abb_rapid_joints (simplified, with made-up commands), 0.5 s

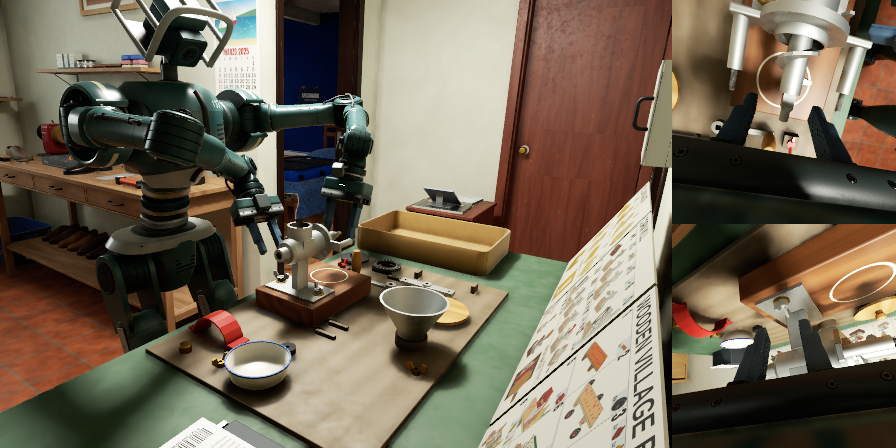R joints 90 7 -111 122 -130 104 -43, 383 -30 128, 64 -22 -73, 33 94 0, 33. L joints 98 35 -107 94 -72 63 -38, 484 90 155, -1 -31 -95, -100 4 0, 57. Torso joints 467. Base. Camera 1022 -749 450, -53 81 -27, 83 55 3
T_ROB_R: MoveAbsJ [90.3,6.7,-111.1,121.7,-130.3,103.7,-42.9], v10, fine, tool0;
T_ROB_R: g_MoveTo 32.9;
T_ROB_L: MoveAbsJ [98.5,35.0,-107.0,94.4,-72.4,63.1,-38.4], v10, fine, tool0;
T_ROB_L: g_MoveTo 56.8;
Set_torso [467.2];
Set_base [0.0,0.0,0.0];

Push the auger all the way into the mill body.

T_ROB_L: MoveAbsJ [98.5,34.6,-106.9,94.2,-72.3,63.2,-38.1], v10, fine, tool0;
T_ROB_L: g_MoveTo 51.8;
